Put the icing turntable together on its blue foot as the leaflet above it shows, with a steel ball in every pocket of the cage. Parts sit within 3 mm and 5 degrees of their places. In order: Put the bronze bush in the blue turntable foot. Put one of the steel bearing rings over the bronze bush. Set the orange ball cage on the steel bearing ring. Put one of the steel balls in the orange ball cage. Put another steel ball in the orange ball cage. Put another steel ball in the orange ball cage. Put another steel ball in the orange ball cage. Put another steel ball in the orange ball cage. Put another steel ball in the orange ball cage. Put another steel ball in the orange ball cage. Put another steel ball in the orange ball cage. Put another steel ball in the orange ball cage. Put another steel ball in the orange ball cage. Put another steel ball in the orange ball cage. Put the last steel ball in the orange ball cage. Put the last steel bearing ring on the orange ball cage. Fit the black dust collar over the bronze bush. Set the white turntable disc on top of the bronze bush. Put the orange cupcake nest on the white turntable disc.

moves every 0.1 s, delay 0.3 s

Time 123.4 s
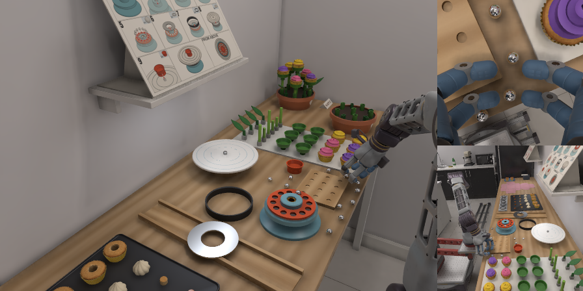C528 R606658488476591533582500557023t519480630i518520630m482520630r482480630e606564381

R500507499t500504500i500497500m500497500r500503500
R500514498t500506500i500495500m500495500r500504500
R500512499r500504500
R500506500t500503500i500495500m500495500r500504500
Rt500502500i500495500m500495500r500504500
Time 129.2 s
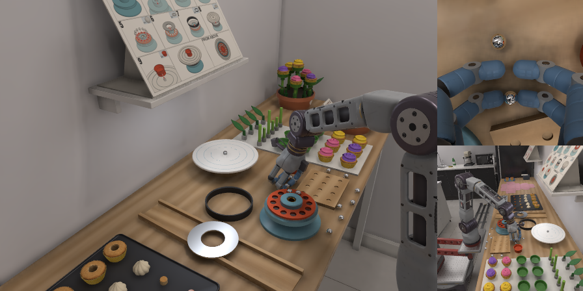C528 R548663484482596520574500568007t519488631i518511630m482515631r482485631e594566391

R487468470492492493500m500493497r500507497
R483472460492490492500
R481480456492490491500
R481488456492491491500
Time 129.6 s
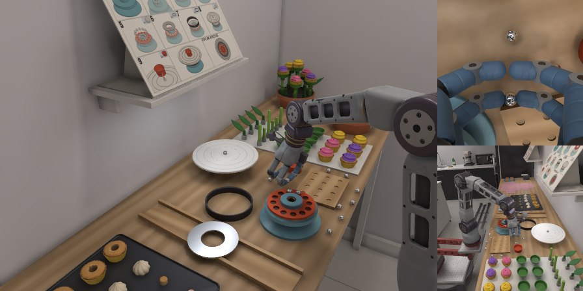C528 R546654479486598515570500572002t519489629i518507628m482514630r482486630e594566389

R483494461493492493500
R489502475495495496500
R495509489498498498500
R499508497
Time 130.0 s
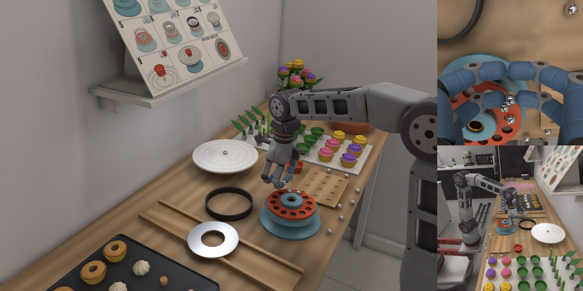C528 R539646460497600503559499581001t519489629i518506627m482514630r482486630e594565383

hold
R500500500
hold
hold
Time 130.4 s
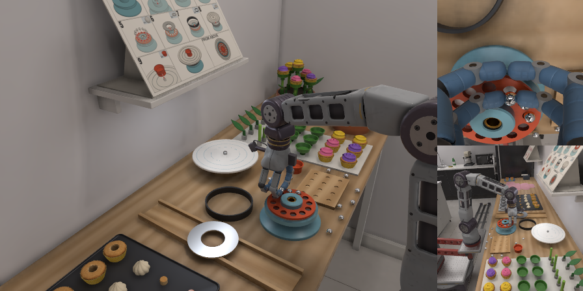C528 R537649455500600500557499582001t519489629i518506627m482514630r482486630e593565382

R500501500t500498501i500503501m500496498r500504498
R500502500t500494501i500509502m500501499r500498499
Rt500492502i500513503m500505500r500495500
R499499501m500506500r500494500
R499491504t500496501r500495501
R500485510r500498500
R500493525499499500500
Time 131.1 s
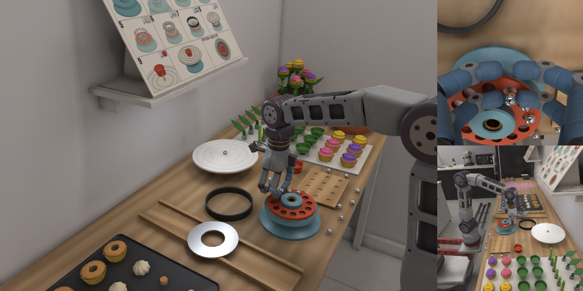C528 R537649455500600500557500582013t519484630i518513629m482515630r482484630e593565382

R499506541
R498517548500499500500m500499500
R499520548501499500500
R499522547501498500500
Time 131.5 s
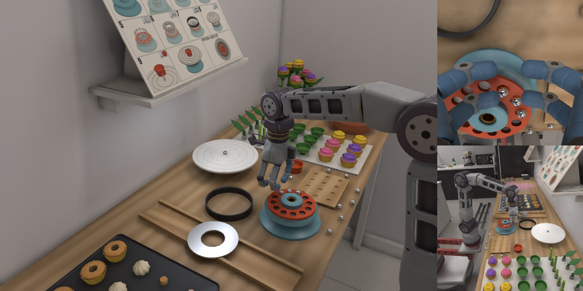C528 R537645460500600500556500583023t519480631i518519630m482520630r482480630e591565385

R499522545
R499520535
R499516524
R499509512
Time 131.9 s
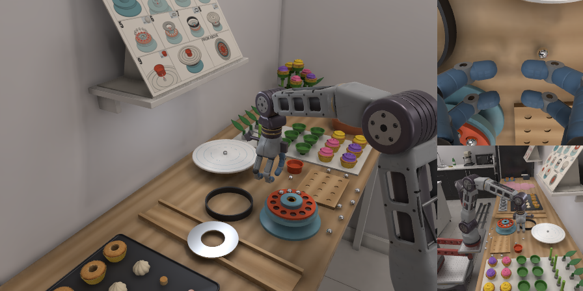C528 R536653481500600500554500584023t519480631i518519630m482519630r482480630e583571402

R500503505500500500500
hold
hold
R500507499t500502500i500499500m500499500r500501500
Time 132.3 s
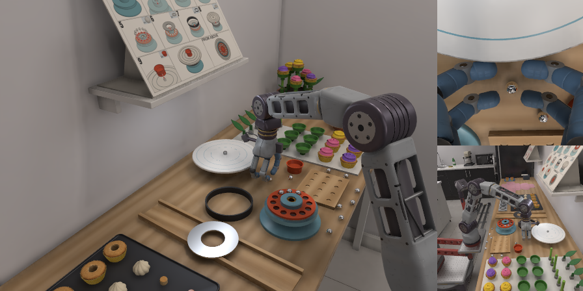C528 R535660492500600500554500584023t519480631i518519630m482519630r482480630e579576411

R500513500t500505500i500495500m500495500r500504500
R500512500
R501506500t500504500i500495500m500495500r500504500
Rt500503500i500495500m500495500r500504500
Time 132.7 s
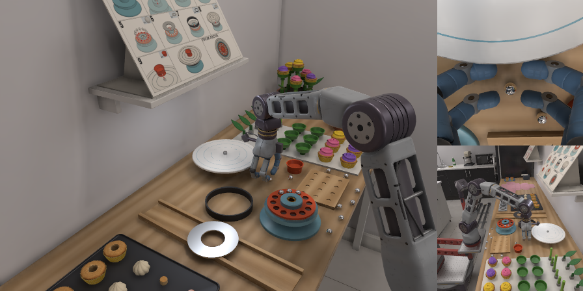C528 R535661492500600500554500584022t519481631i518519630m482519630r482480630e579576412

R500501500t500503500i500495500m500495500r500504500
Rt500503500m500501500r500499500
R500499499500499500500t500499500i500499500m500499500r500501500
R499492497500498500500t500500499i500498498m500496498r500504498
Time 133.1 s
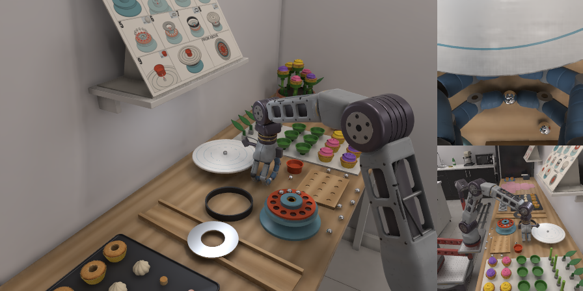C528 R535664492500600500554500584012t519486631i518513630m482514630r482484630e579576413

R499483491500496500500t500502497i500495496m500492496r500508496
R498477477500492500500i500495497
R496475462500487500500t500503498i500496498m500492496r500508496
R495477453500484500500r500508497
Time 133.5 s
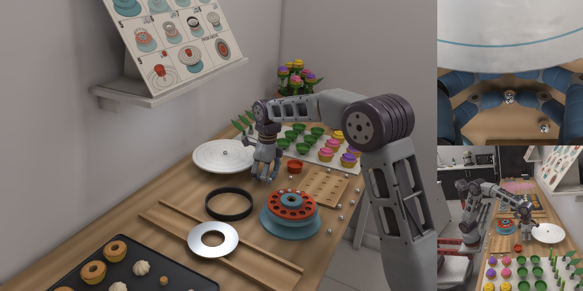C528 R535663492500600500553500585007t519487631i518510630m482514631r482484631e579576412

R495481450500484500500t500501500i500499500
R495483449500484500500
R495485449499484500500
R495489452499485500500
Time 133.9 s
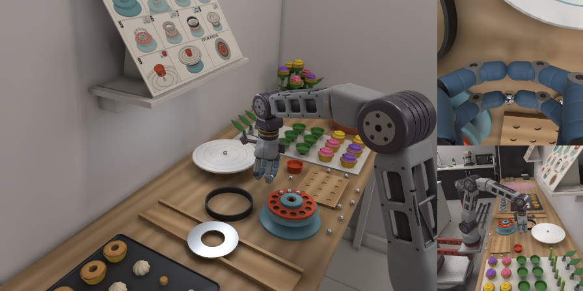C528 R534653478500600500537500593000t519490628i518505627m482513630r482486630e584570399

R496494459499488500500
R497501474499493500500
R499508488499497500500
hold
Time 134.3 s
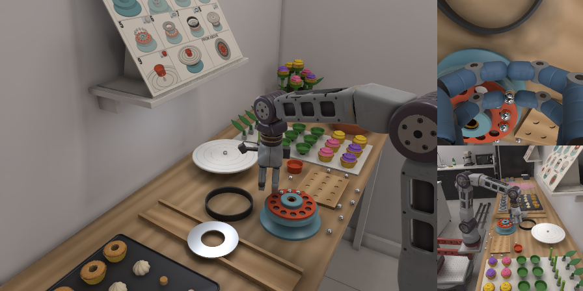C528 R533647456500600501515499599000t519490628i518505627m482513630r482486630e591565384

R500502499
hold
hold
R499501502r500507497
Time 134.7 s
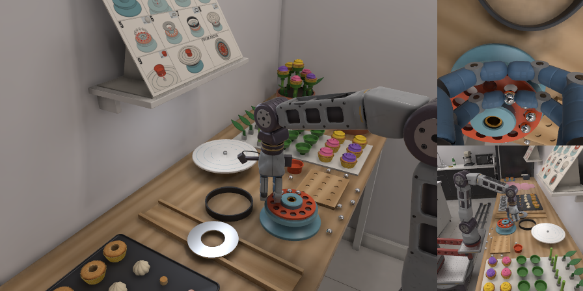C528 R532649449500600500508500600000t519490628i518505627m482513630r482486630e593565380

R499502503t500498501i500503501m500496498r500504498
Rt500493502i500509502m500502499r500499499
R500498501t500491502i500513503m500506500r500495500
R501491503500499500500i500512502m500507500r500495500
R504485508500497500500t500496501
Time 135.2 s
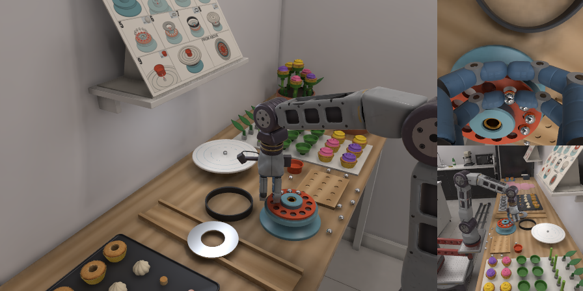C528 R532649449500600500508500600000t519490628i518505627m482513630r482486630e593565380

R512489522500494500500
R520498537500490500500m500501500
R523506543500488500500
R523510544501487500500m500499500
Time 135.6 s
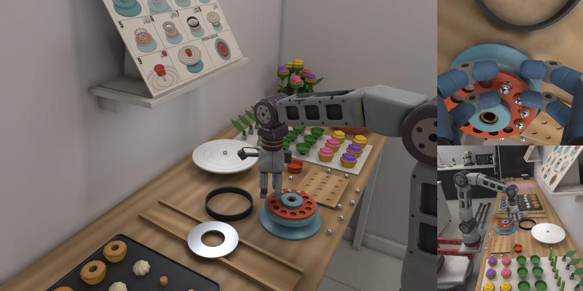C528 R532646451500600500506500600021t519481630i518518630m482519630r482481630e593565381

R523513543501487500500
R523515542500487500500
R522518541500487500500
R520520538501488500500
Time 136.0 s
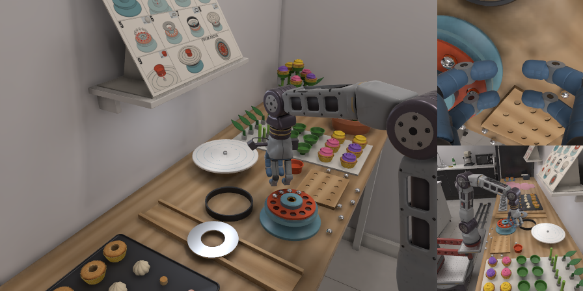C528 R541647468500600500489500599023t519481631i518520630m482520630r482480630e590566389

R515521528501491500500
R509520517501494500500
R504513508
hold
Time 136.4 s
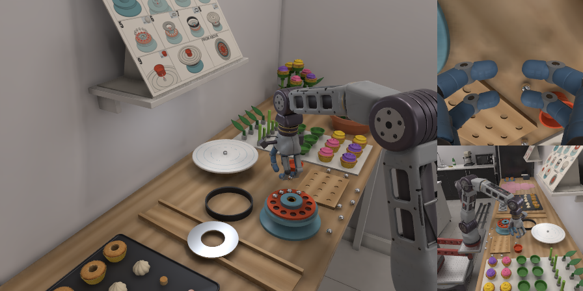C528 R550654486500600499471500596023t519481631i518520630m482519630r482480630e588570402

hold
hold
R500506499t500503500i500497500m500497500r500503500
R500512500t500505500i500495500m500495500r500505500
